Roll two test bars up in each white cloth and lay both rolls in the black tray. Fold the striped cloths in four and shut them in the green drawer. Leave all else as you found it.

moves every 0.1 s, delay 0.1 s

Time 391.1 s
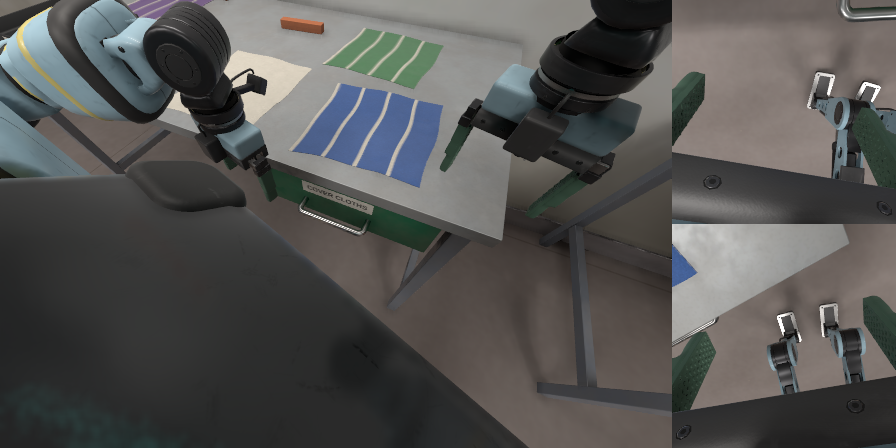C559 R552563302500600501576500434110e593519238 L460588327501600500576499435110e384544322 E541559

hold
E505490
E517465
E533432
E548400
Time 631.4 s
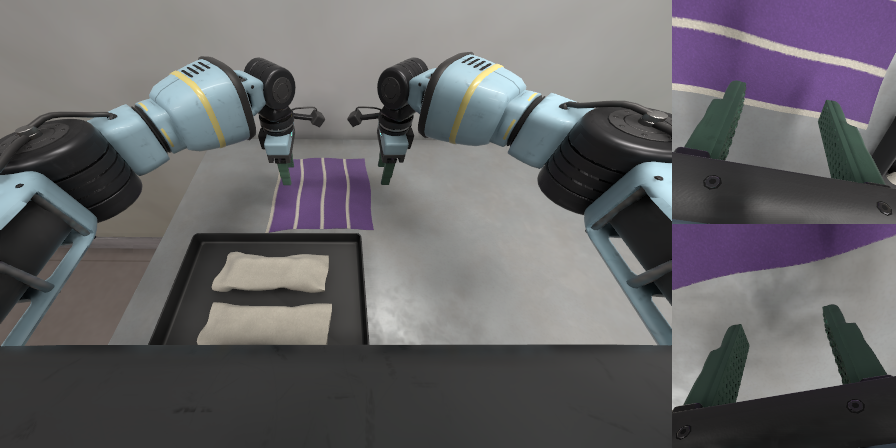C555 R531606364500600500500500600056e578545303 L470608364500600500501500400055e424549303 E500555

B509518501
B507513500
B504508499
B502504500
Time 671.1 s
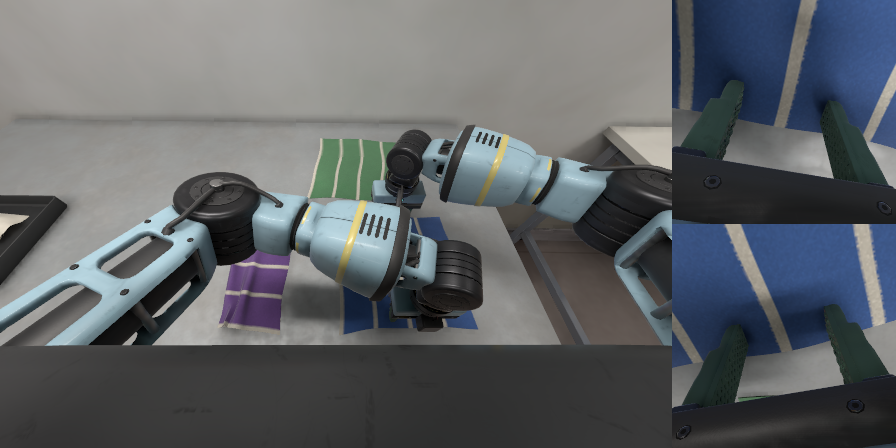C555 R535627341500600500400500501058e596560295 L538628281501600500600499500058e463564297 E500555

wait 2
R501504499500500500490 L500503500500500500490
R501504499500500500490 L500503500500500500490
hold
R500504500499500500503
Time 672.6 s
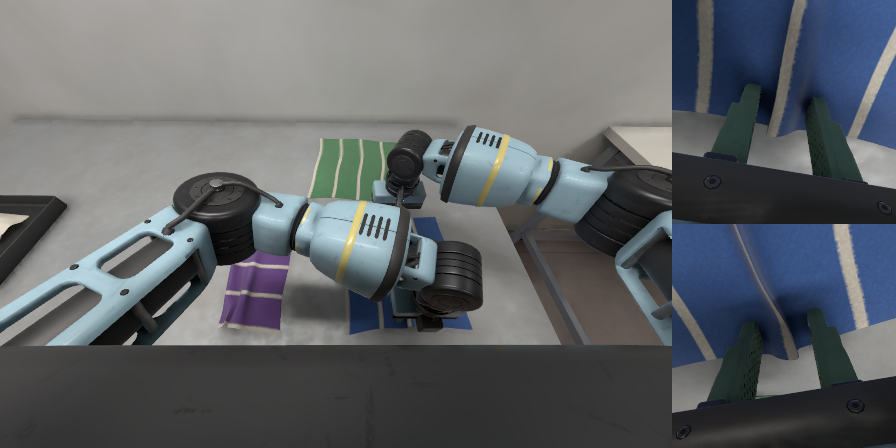C555 R535627341500600501400500500034e596560295 L538628281501600500600499500035e463564297 E500555

hold
R500504500 L500503500
hold
R500504500500500500493 L500503500500500500493
hold
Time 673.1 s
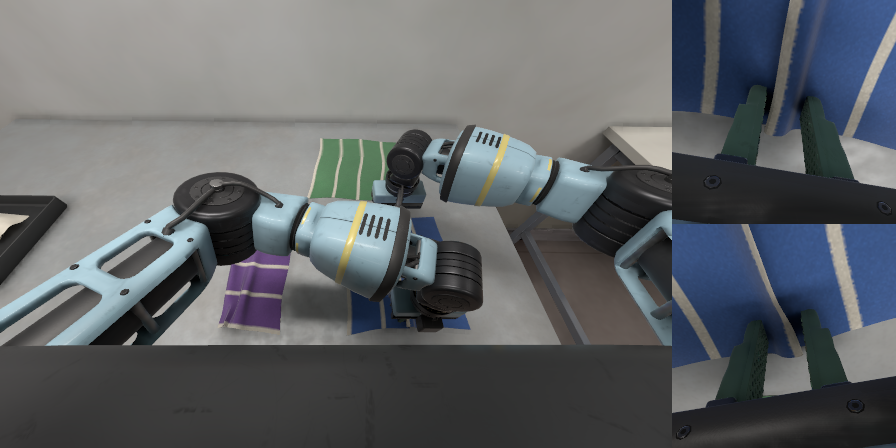C555 R535627341500600500400500500027e596560295 L538628281501600500600499500027e463564297 E500555

hold
hold
R501504500500500500493 L500503500500500500492
hold
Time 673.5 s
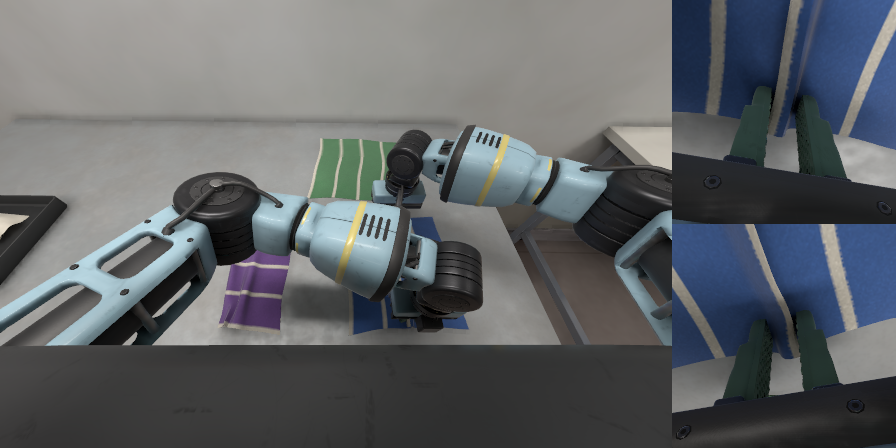C555 R535627341500600501400500500014e596560295 L538628281501600500600499500014e463564297 E500555

hold
hold
R501505500499500500494 L500504500500500500495
hold
R501504500 L499503500
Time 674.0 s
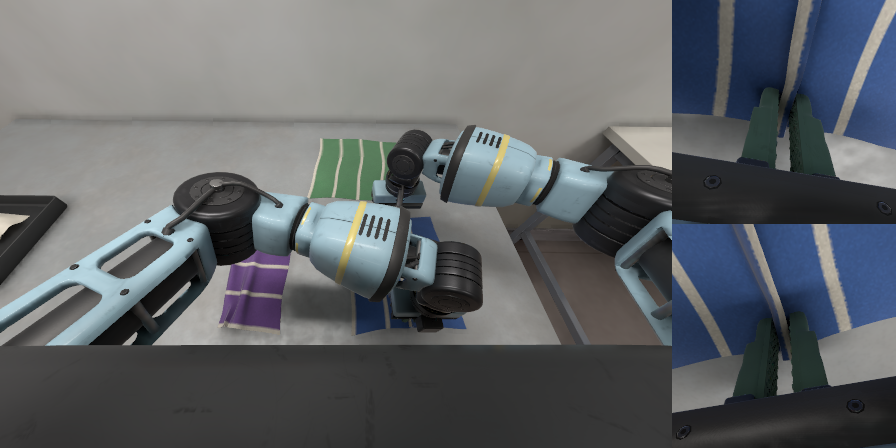C555 R535627342500600500400500500011e596560295 L539628281501600501600499499010e463564297 E500555

hold
R501504500500500500495 L500503500500500501495
hold
hold
L499504500499500500500
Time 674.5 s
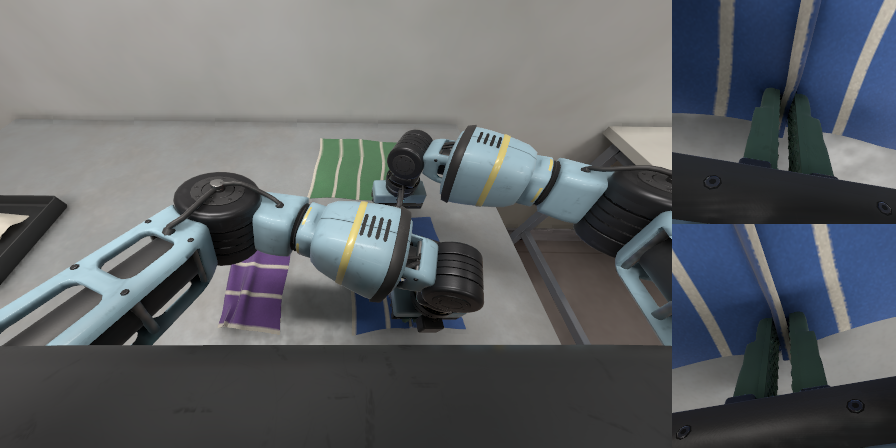C555 R535627341499600501400499500010e596560295 L538628281501600501600499499009e463564297 E500555

hold
L500503500
hold
hold
R501503500 L499502500
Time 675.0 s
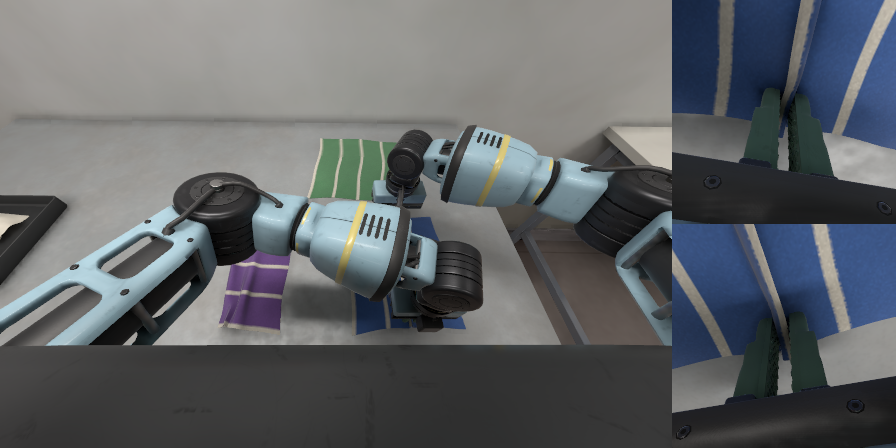C555 R535627341499600501400499500010e597560295 L539628281501600500600499500009e463564297 E500555

R501501500 L499500500500499500500
R500497500499499499500 L500496500500498501500
R500492500499498499500 L500491500500498501500
R500487500500498500500 L500488499500498501500
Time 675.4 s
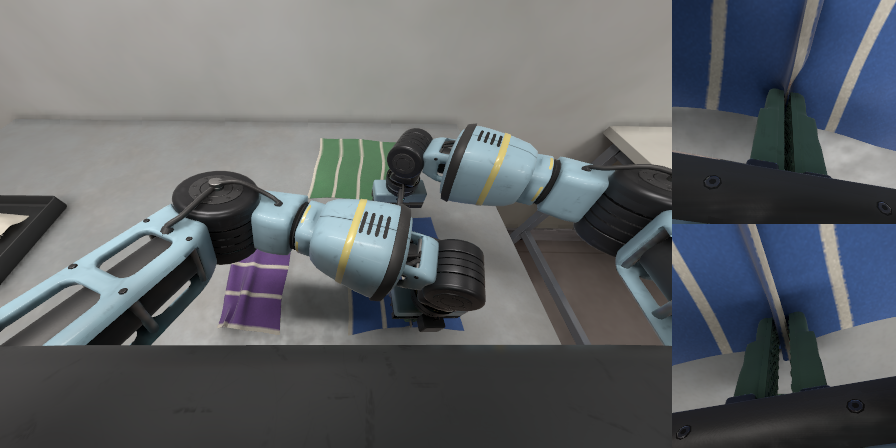C555 R535626341500600500400500499010e596559295 L538627281500600500600500501003e463563297 E500555

R501483500500498499500 L500484499500498500500
R502479500500498498500 L501479499500498499500
R502476499500499498500 L502476499500498499500
R503474499500499497500 L504473498500499498500
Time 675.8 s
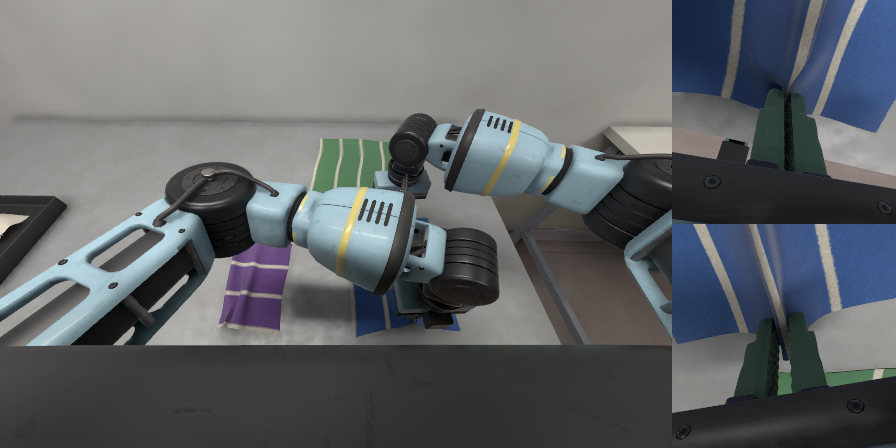C555 R536618341502600500400502496010e597556296 L539619281501600500600499505003e463560298 E500555

R505472499500500496500 L505472497500500497500
R507470498500500496500 L506471497500500496500e499485503
R509471498500500495500 L508472497500500495500e501486502
R513472498500501493500 L512473497500501493500e501489501
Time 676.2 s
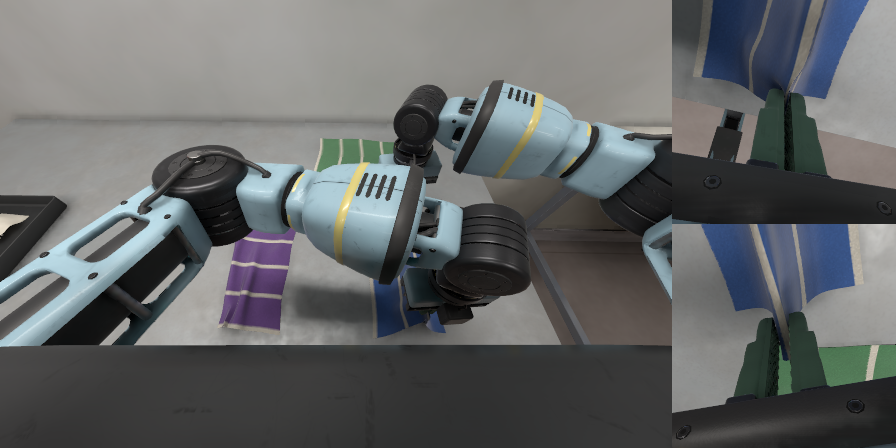C555 R539606340507600500400507495010e598550296 L541606280506600501600494505003e463555299 E500555

R516475498500501492500 L514475497500501492500e501490501
R516478498500501493500 L514478497500501493500e503493500
R514483498500501494500 L512482497500501494500e502496500
R511487499500501495500 L509488498500501496500
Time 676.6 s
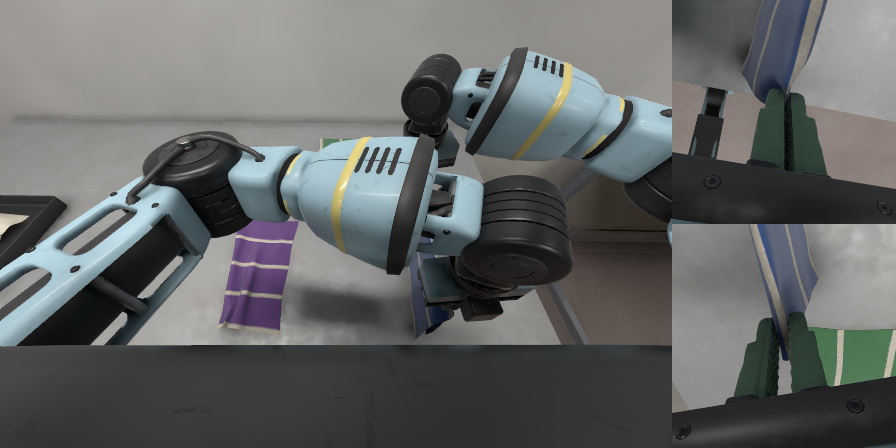C555 R545595339517598500402517497010e599543296 L547596278517599501599483504003e464551299 E500555

R507493499500500497500 L506493499500500497500
R503497500 L503497499
L501499499
hold
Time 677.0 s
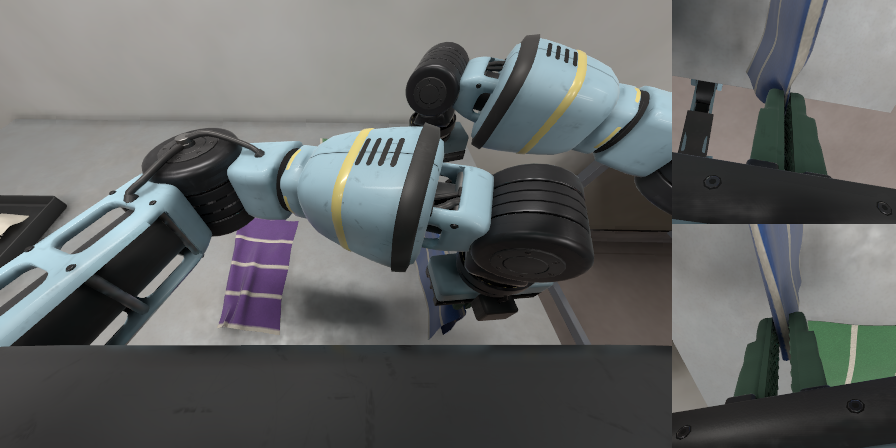C555 R547592338521598500402521497010e600541295 L549593278520598501598480504003e464550299 E500555

L500500500
hold
hold
hold
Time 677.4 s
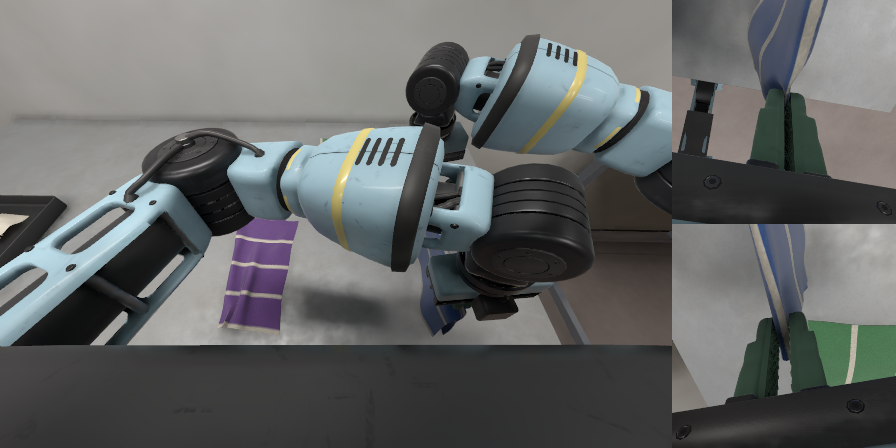C555 R547592338521598500402521497010e600541295 L549593278520598501598479504003e464550299 E500555

hold
hold
hold
hold
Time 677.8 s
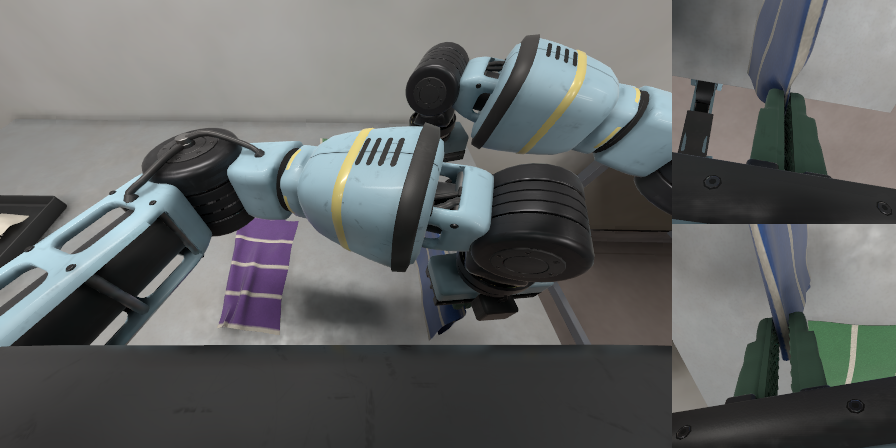C555 R547592338521598500402521497010e600541295 L549593278520598501598480504003e464550299 E500555

hold
hold
hold
hold
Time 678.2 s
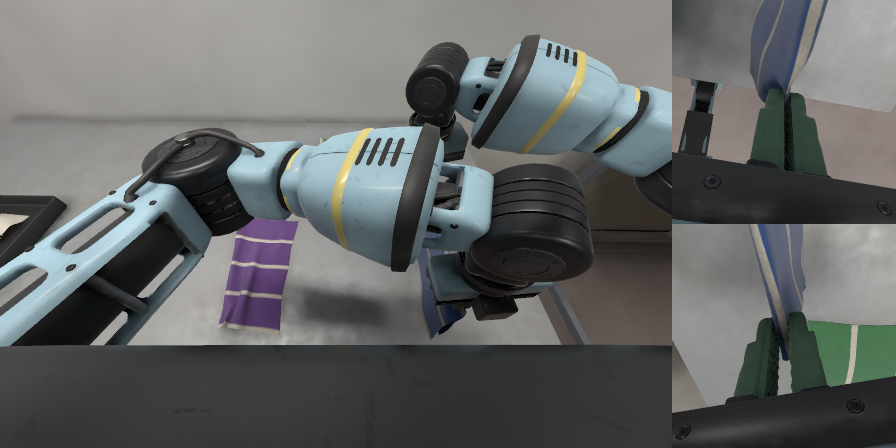C555 R547592338521598500402521497010e600541295 L549593278520598501598480504003e464550299 E500555

hold
hold
hold
hold
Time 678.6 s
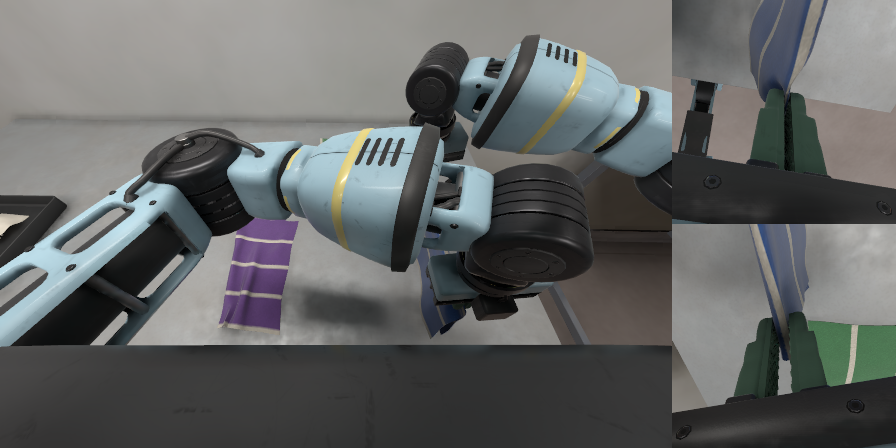C555 R547592338521598500402521497010e600541295 L549593278520598501598480504003e464550299 E500555

hold
hold
hold
hold
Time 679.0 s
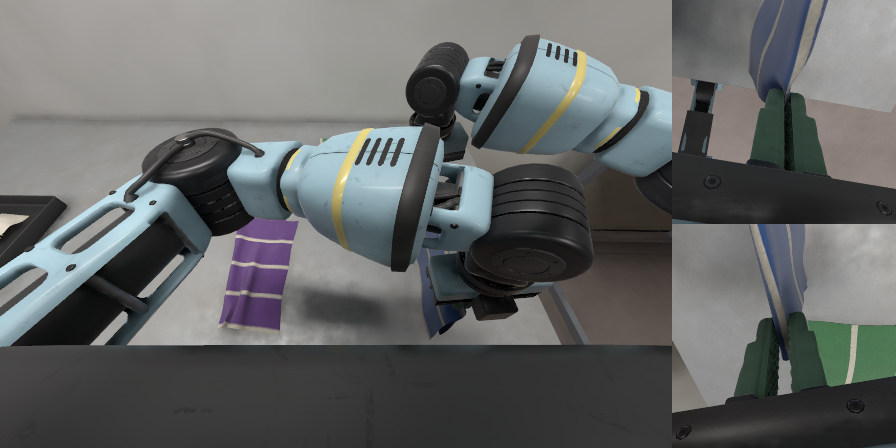C555 R547592338521598500402521497010e600541295 L549593278520598501598480504003e464550299 E500555

hold
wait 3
R498501500500500499500 L498501500
R496503500500500498500 L496503500500501498500
R493506501500501496500 L492507500500501496500
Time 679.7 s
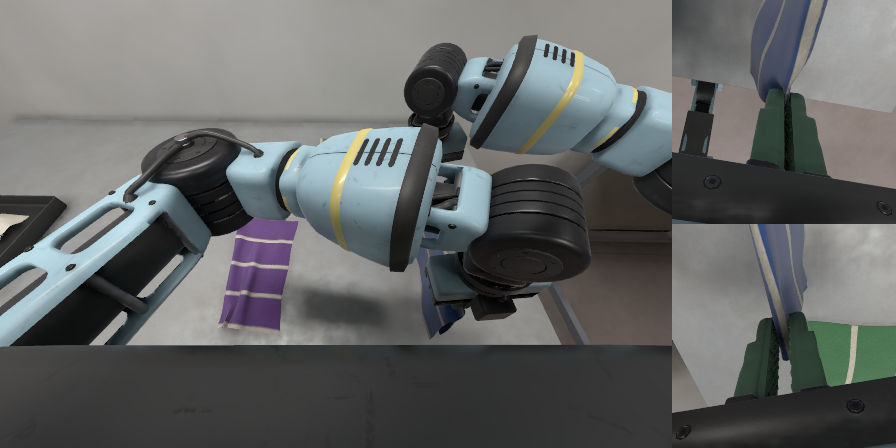C555 R547593338522598500402522497010e599541296 L548593278521598501598479503003e464550299 E500555

R489508501501501495500e484499507 L488509500499500495500
R486511500501500494500e482499507 L485511500499501495500
R484512500501500494500e478501508 L483513499500501494500
R483513500500501494500e474499509 L482514499500501493500
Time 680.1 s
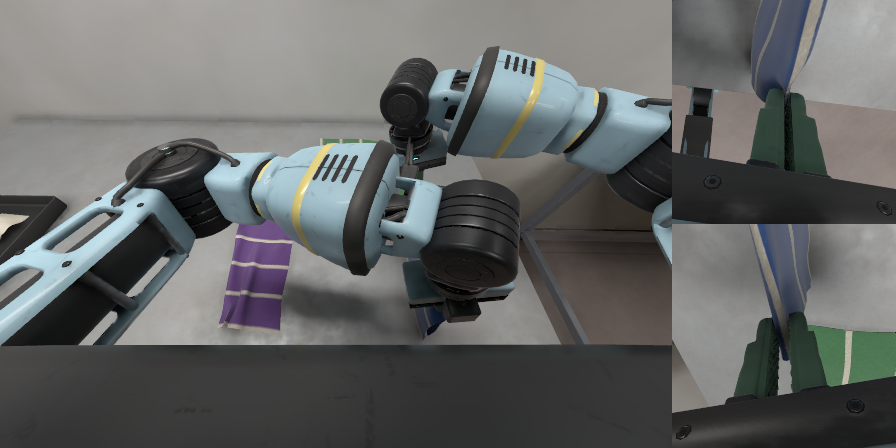C555 R542597339529596501404529498010e593541298 L543598278528596500596472502003e456554301 E500555

R483513501500501493500e473495508 L482513500500501493500
R483512501501500494500e474499507 L482513500500501494500
R483512500501500494500e476504505 L482514499500500494500
R484513500500500495500e474507505 L482514499499500494500
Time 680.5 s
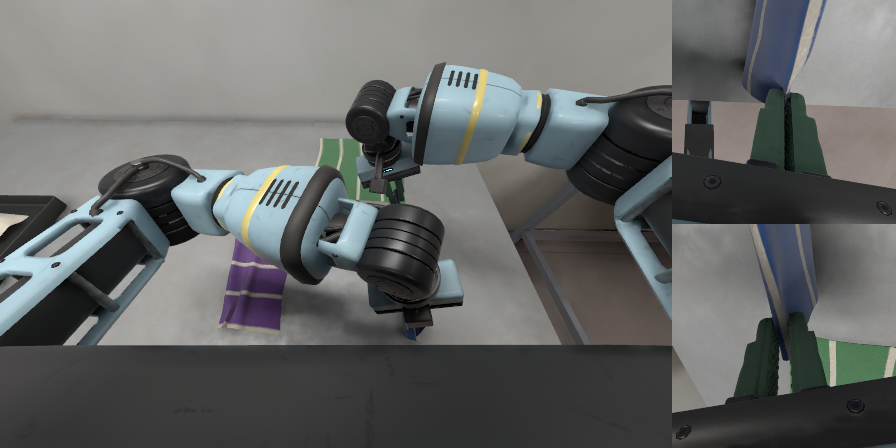C555 R534602339538592501408538499010e582540302 L535603278538593500593462501003e443560302 E500555

R483514501500500495500 L482514499499501495500
R482514501501500495500 L482514500500501496500
R482514500501501495500 L482514499500501496500
R483513500500501496500 L482513499500500495500
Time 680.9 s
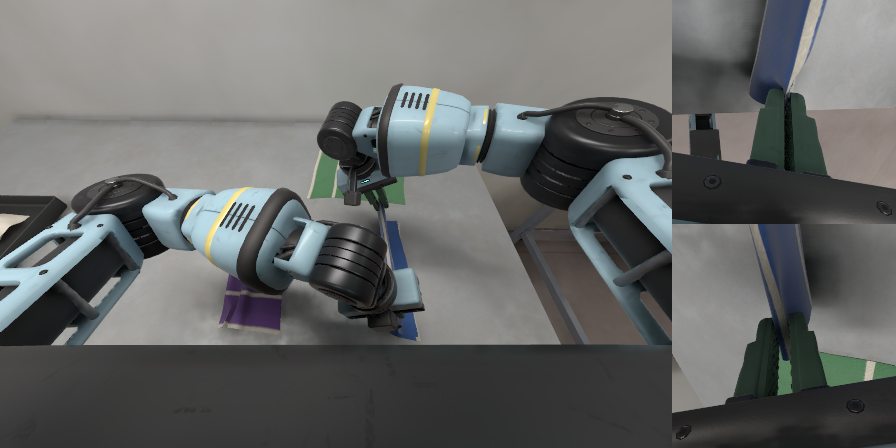C555 R527609339545589500411545499010e570544304 L527610278545589500589455500003e430567300 E500555

R483513501500500496500 L481514499500500495500
R483514501501500495500 L481514500500501496500
R483514500501500495500 L482513500500501496500
R483513500500500496500 L483513499500500496500e473507489
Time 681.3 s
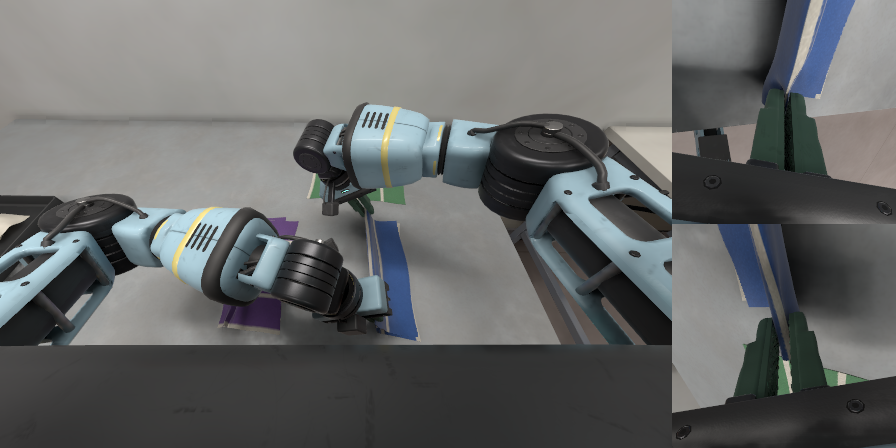C555 R519615339552586500414552500010e558549304 L519616278551586500586449499003e417572296 E500555

R483512500500500497500 L483513499499500496500e474505489
R483512501501500497500 L484512500499500496500
R484511501501500497500 L484511500500500497500
R486510501 L486510499
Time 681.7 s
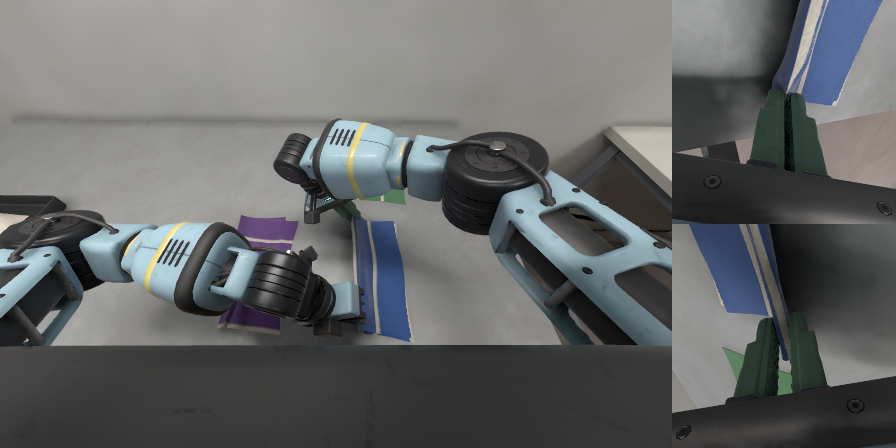C555 R512620339556583500417556501010e547553301 L512621278556583500583444500003e406575291 E500555

R489508501500500499500 L489508499500500499500
R493506500 L493506500
R495504500 L495504500499500499500
hold
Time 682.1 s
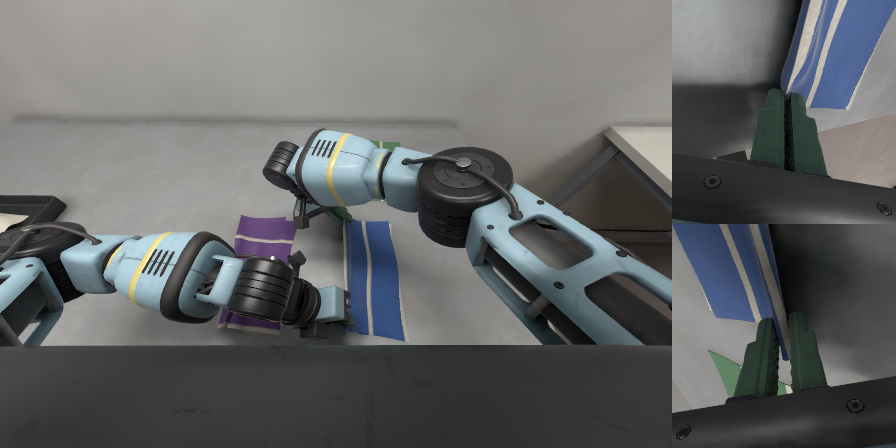C555 R507623339557582499418557501010e539556299 L507624278557582500582443500003e400576287 E500555

hold
hold
R500500501500500499514 L500500499500501500519
hold
hold
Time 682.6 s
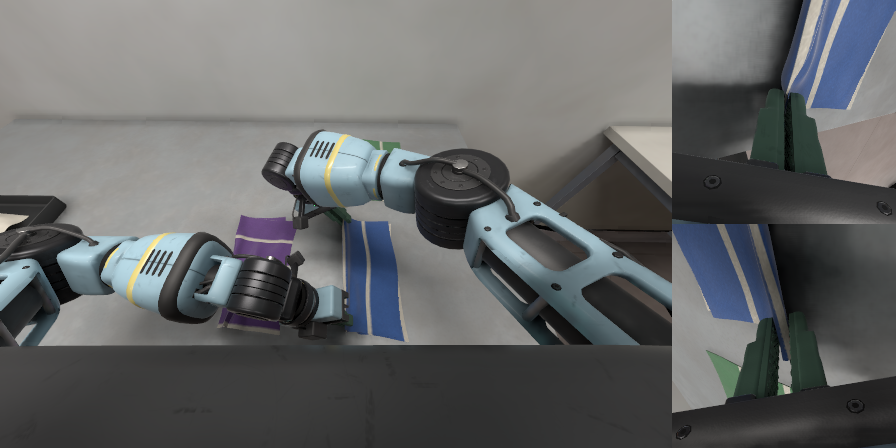C555 R507623339558582499418558501015e537557298 L507624278558582499582442500007e398576286 E500555

L500500501
hold
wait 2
R498498500 L498499500
R496496500 L496496500
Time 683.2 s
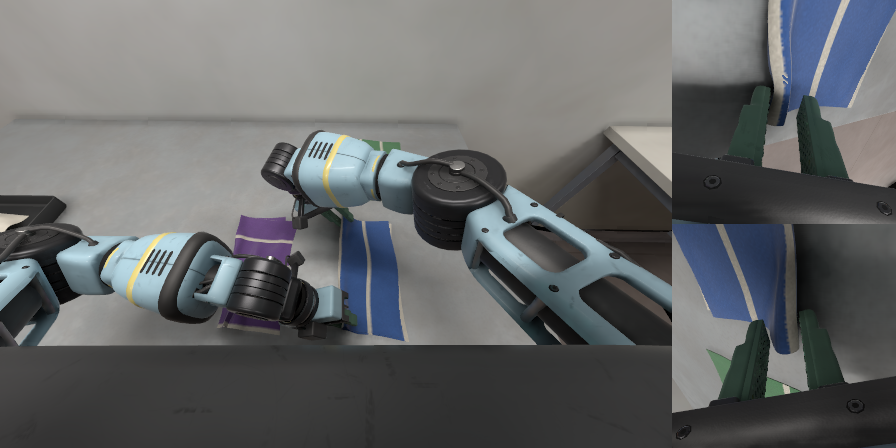C555 R507623339558581500419558501024e537557298 L507624278558582499582442499022e398576286 E500555

R493492499500499501500 L493492500500499500500
R490489499501499501503 L490489501501499501503
R489486500501500501500 L489487501501500502500
R490485501500501503508 L489486501500500503508
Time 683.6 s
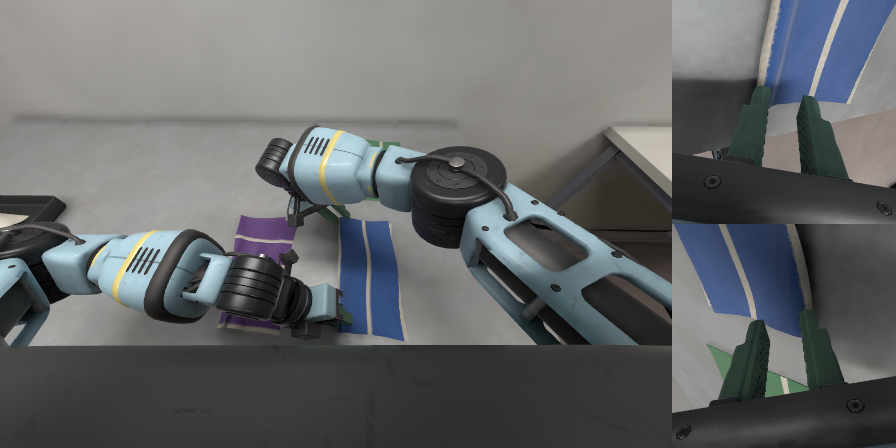C555 R504620339557582500418557500027e536555298 L504621278557582500582443500025e396574286 E500555

R495484501500502507500e508485506 L491484501500501507500
R500483502501503510510 L494482502501503510512
R503482503501503513500 L497481504501504512500e519473520
R503482503500503514510 L496482504501503514510e523471521
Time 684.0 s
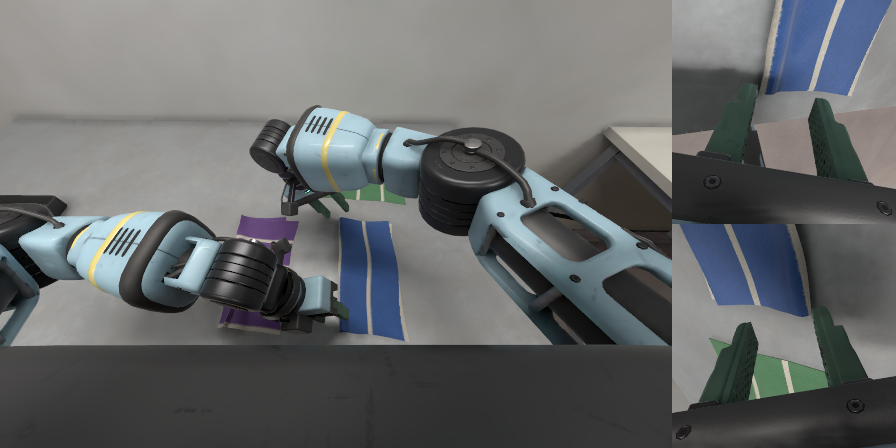C555 R502613339549587500413549503045e539550300 L500614279549587500587451498045e397567289 E500555

R503481504500503514500 L496482504501503514500
R503482503500503512503 L496483503500503513503
R502487502500503509500 L497487502500502510500
R501492501500502506500 L498491502500502506500
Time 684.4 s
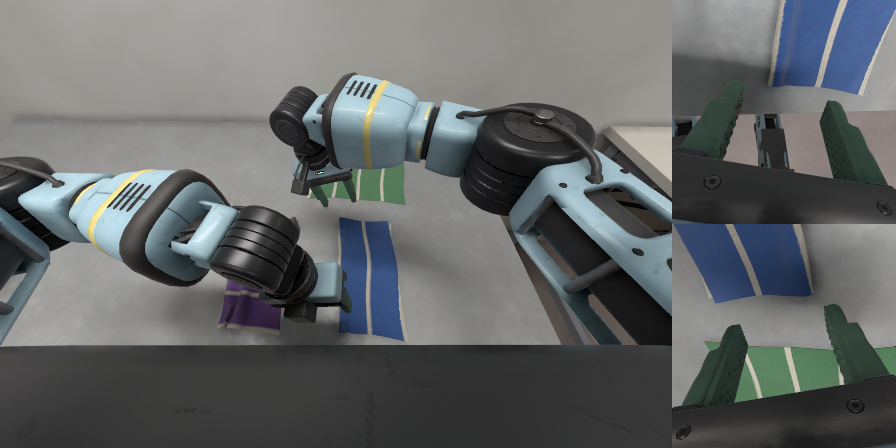C555 R503605341531595499405531507058e552545303 L498606280531595499595469493058e406555297 E500555

R501496501 L499496501500501503500
hold
hold
hold
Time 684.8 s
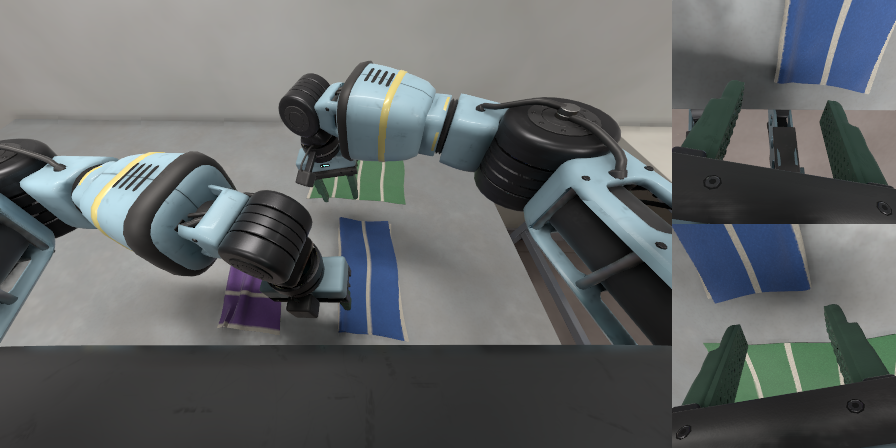C555 R503603341526597498404526509058e556544304 L498604281525597498596475491058e409552298 E500555

R501501501500502501500 L499500503500501500500
R503501502501503501500 L497500506501503501500
R506500504502506502500 L494500510502506502500
R508500505502509503500 L492500514502509503500
R511500507503511504500 L490500519502512504500
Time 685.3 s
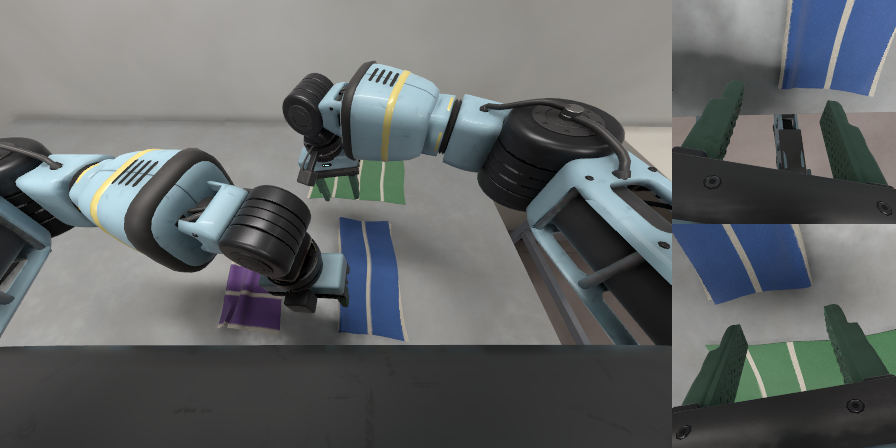C555 R505603342524597499404524514058e558544304 L496604283524597499596476486058e408552298 E500555

R512500508503513504500 L488500522503513504500
R513500509503514505500 L487500522503514504500
R513500509503514505500 L487500522503514505500
R513500509502514504500 L488499523502514505500
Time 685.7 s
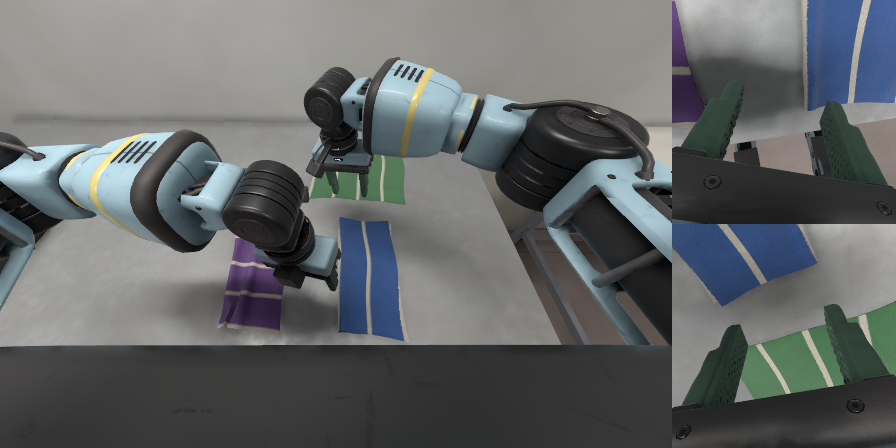C555 R510603345517599499407517533058e565545304 L491604292518598499593483467058e405549297 E500555

R512500509502514504500 L488499523502514505500e498491500
R513500509502514505500 L487500523502514505500e496491499
R513500508502514505500 L487500522502514504500
R513500509502515505500 L488499522501515504500
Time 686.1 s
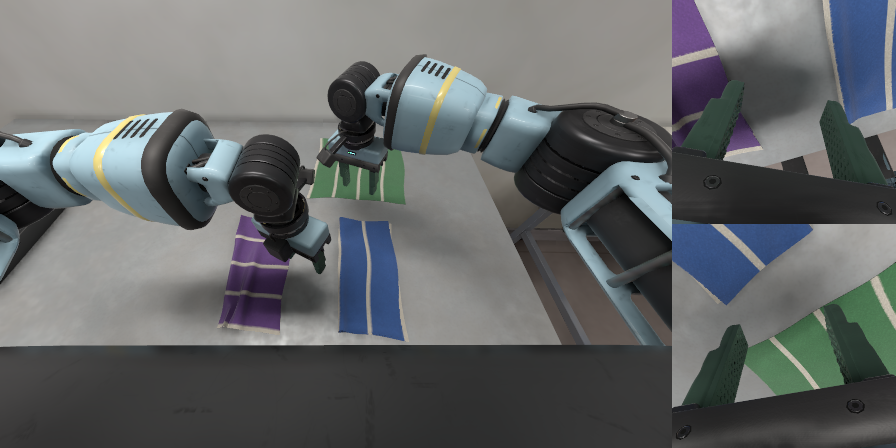C555 R515603349510599499415509552058e572546303 L486604302510599499585491448058e403546297 E500555

R512501509501515504500 L487500523501515505500
R512500509501514504500 L488499524501514505500
R512500508501514504500 L489500524501514504500
R510501507500514503500e508499499 L491501526501515503500
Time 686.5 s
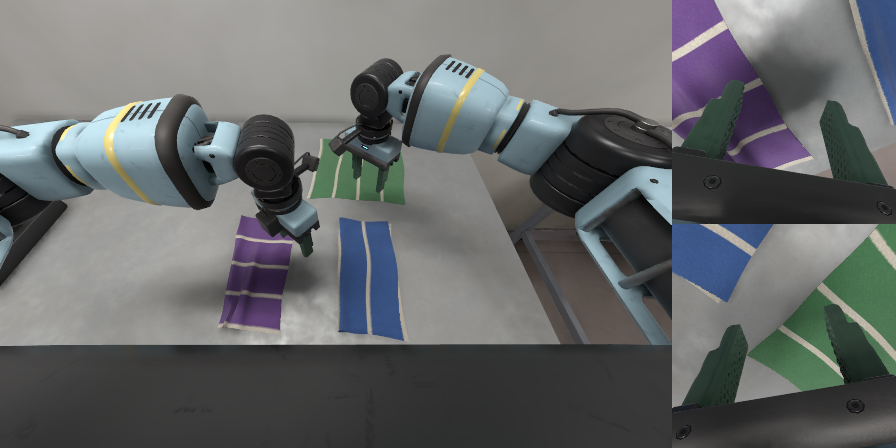C555 R521603353503600500429502570058e577548303 L480604312503600499571497430058e403545297 E500555

R509502507500515502500 L493502529501515502500
R507502506500515501500 L495502531500515501500e507497503
R507503505500515501500 L496502533500515500500
R507503505500515500500 L497503534501515500500
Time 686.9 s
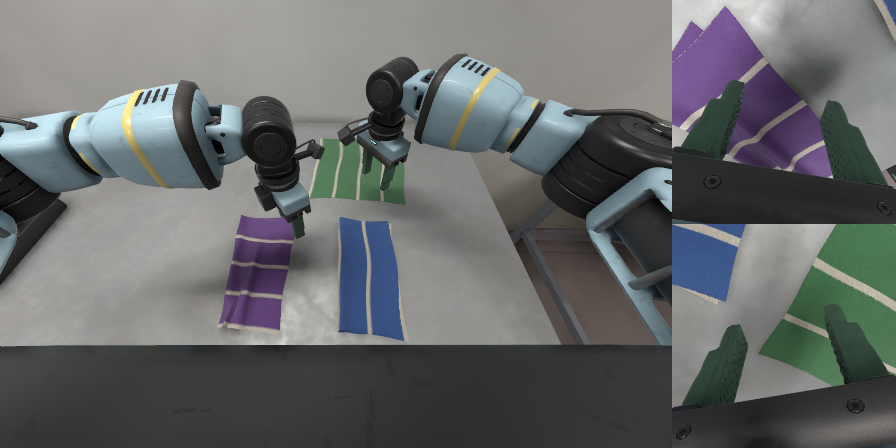C555 R525603356500600500446500584058e580548302 L477605325500600499554499416058e405544298 E500555

R506504505500515500500 L497504534500515500500
R505503505500515500500 L497503534500515500500
R506503506500515500500 L497504534501515500500
R506503506501515499500 L497504534501515500500
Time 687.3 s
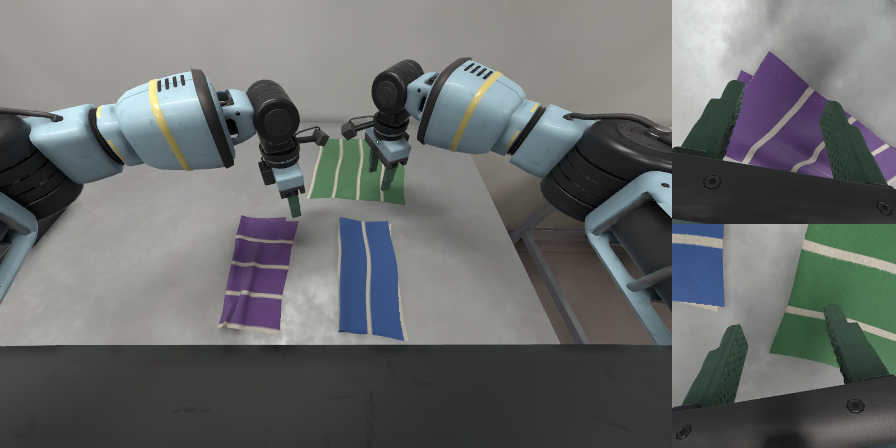C555 R527605358499600500467500594058e581549302 L475606340500600499533499406058e410545300 E500555

R506504505501515499500 L497503534500515500500
R506504505500514500500 L497503534500515500500e522499506
R506503505500514500500 L497503534501514500500
R505503504500513500500 L498502530501513500500
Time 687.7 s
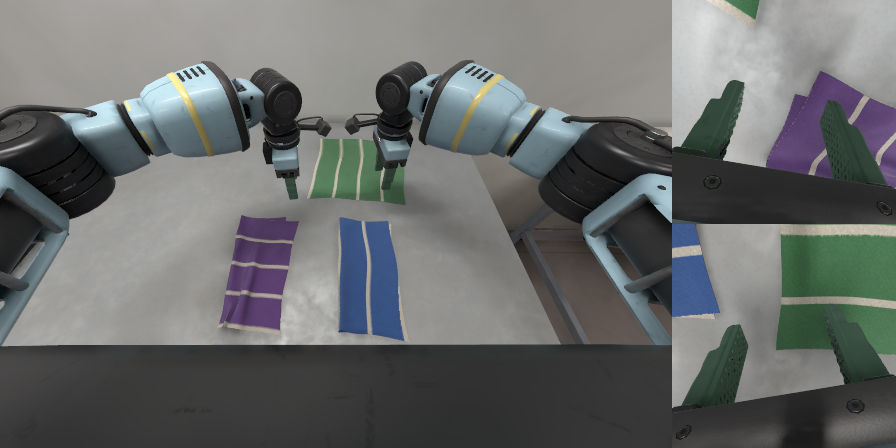C555 R530607361500600501489499599058e581550302 L474608355500600499511499401058e419546302 E500555

R505503503500511500500 L498503524500511500500
R503502502500508500500 L498502517501508500500
R502501502500505500500 L499501511501505500500
hold
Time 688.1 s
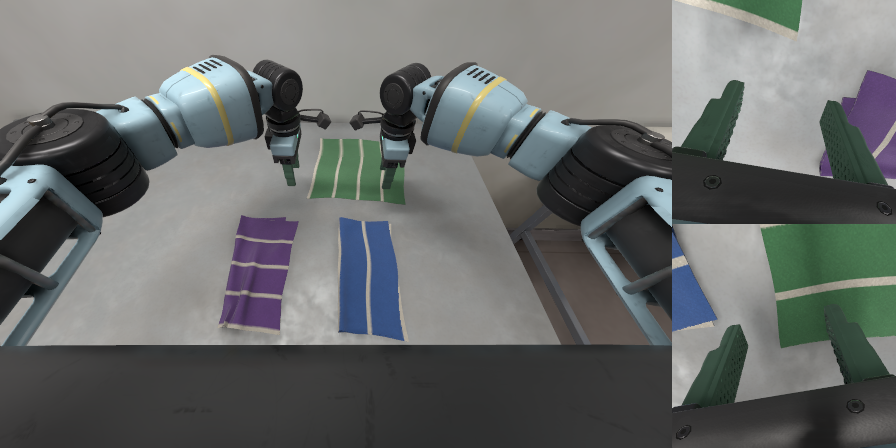C555 R532608362500600500506500600058e580551302 L473609365499600499495499400058e428547303 E500555

L500500502
hold
hold
B501500500
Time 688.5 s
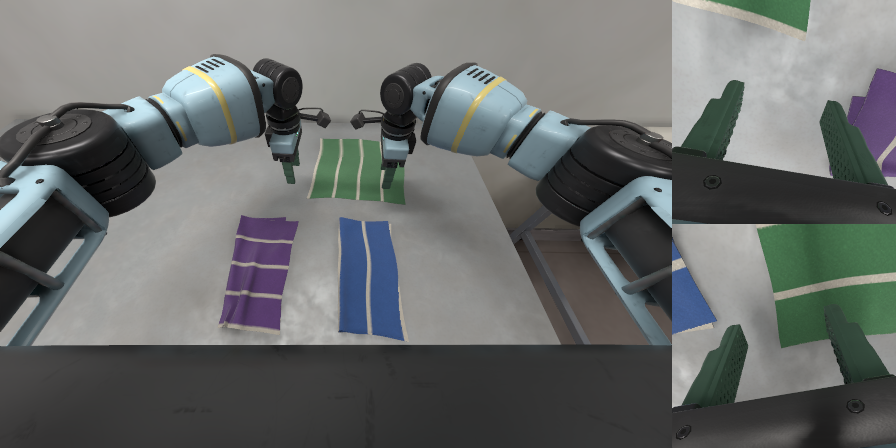C555 R532608362500600500507500600058e580551302 L473609367499600500493500400058e429547304 E500555

B508497500
L500500500 B521490500
B535483500
B545479500
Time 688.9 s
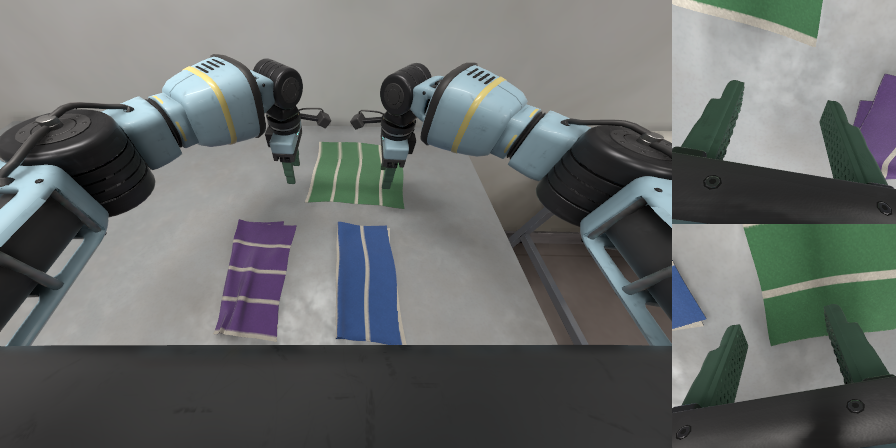C554 R533607363500600501507499600058e580551301 L473608367500600501493501400058e429547303 E500555

B548478500
B544480500
B535484500
B522490500
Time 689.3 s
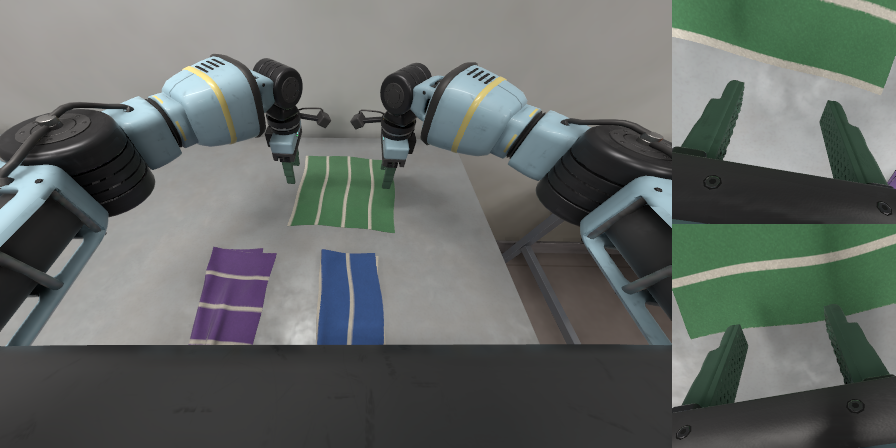C555 R532608362500600500507500600058e579551299 L473609367499600500493500400058e428547301 E500555

hold
hold
hold
hold
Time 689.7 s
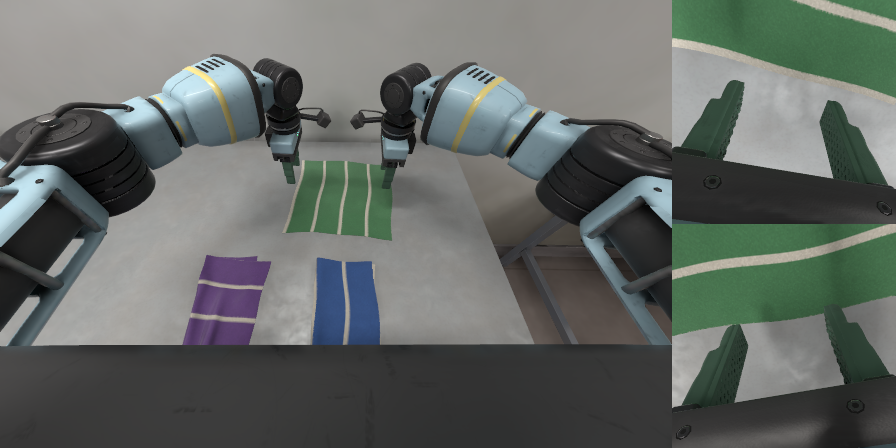C555 R532608363500600500507500600058e581551302 L473609367499600500493500400058e430547304 E500555

hold
hold
hold
hold
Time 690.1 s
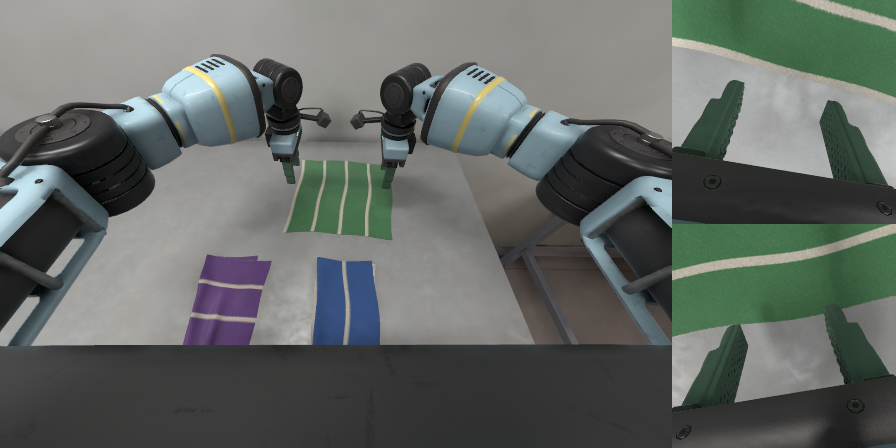C555 R532608362500600500507500600058e580551302 L473609367499600500493500400058e429547303 E500555

hold
hold
R501504501 L501504501
R503509501 L503509502
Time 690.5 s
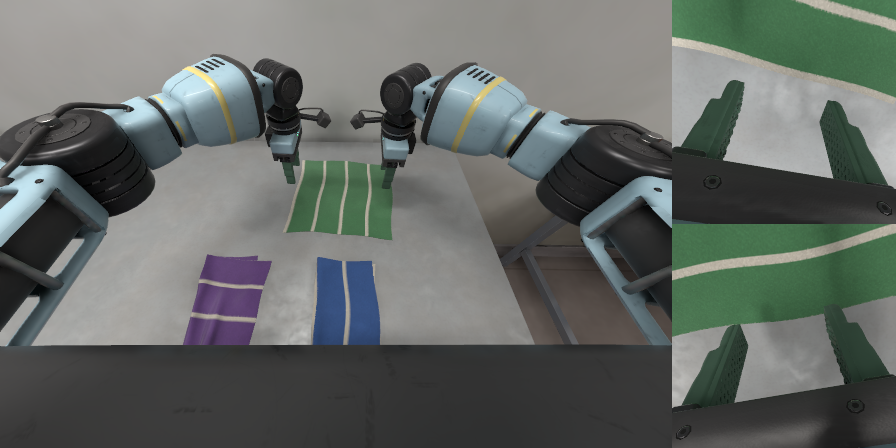C555 R532608362500600500507500600058e580551302 L473609367499600500493500400058e429547304 E500555

R505517502500501500500 L505517503500501500500
R507523503 L507524505
R506527503 L508527505500501499500
R505526503500501500500 L506526504
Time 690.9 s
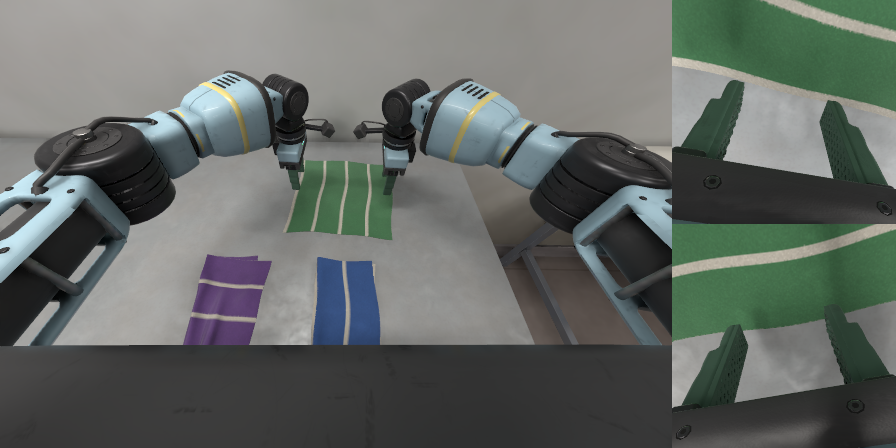C555 R535616364500600500508500600058e580554301 L475617368500600500492500400058e434551304 E500555

R503523501 L503522503
R501518500500500500500 L502519501
R500512500 L501513500
R500507500 L500508500
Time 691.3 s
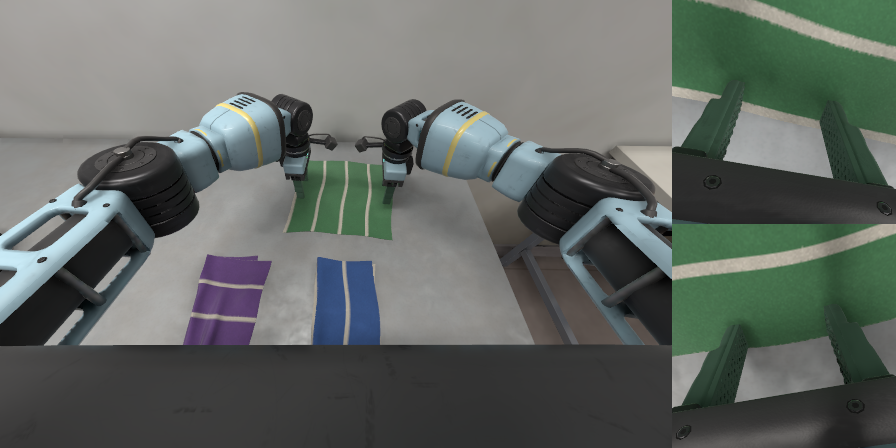C555 R536625364500600500509500600058e579559301 L477626369500600500491500400058e440557303 E500555

hold
L500501500
hold
hold
hold
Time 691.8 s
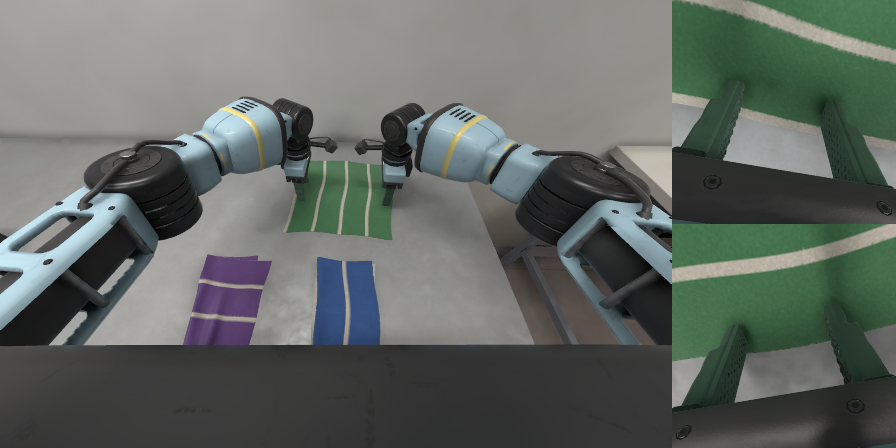C555 R536626364500600500509500600058e578560300 L476628369500600500491500400058e441558303 E500555

R500502500 L500501500
R500504500 L500503500
R500504500 L500504500
R500503501 L500504500
R500504500 L500505500
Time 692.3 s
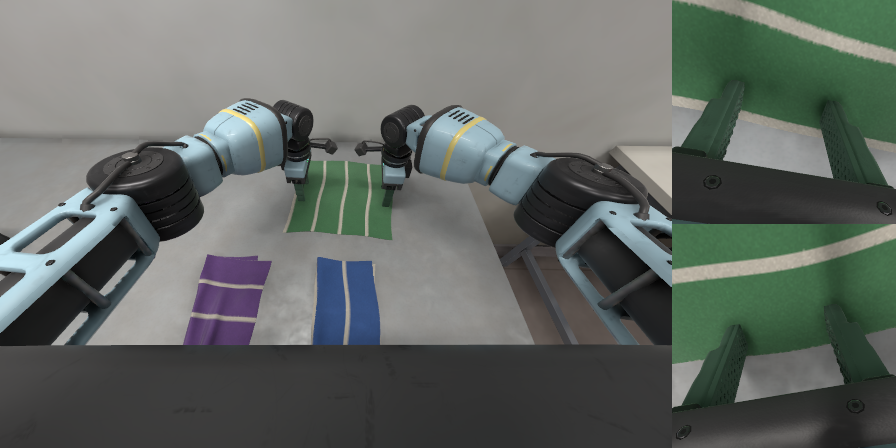C555 R536627364500600500509500600058e578561300 L476629369500600500491500400058e441558303 E500555

R500504500
L500505500
R500505500
hold
R500504500 L500504500
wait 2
